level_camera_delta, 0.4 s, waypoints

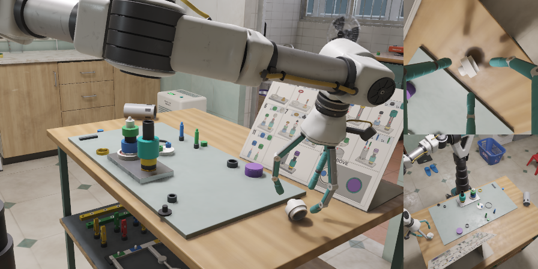R 224 371 756, -9 97 24, -64 13 -76, 74, tips 0 -44 200, 38 22 200, -38 22 199. Base. Camera 1240, 1 31 95, 100 -3 0

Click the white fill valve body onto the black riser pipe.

R501525497501503501490t500505500i496498500m504497500 B500500500
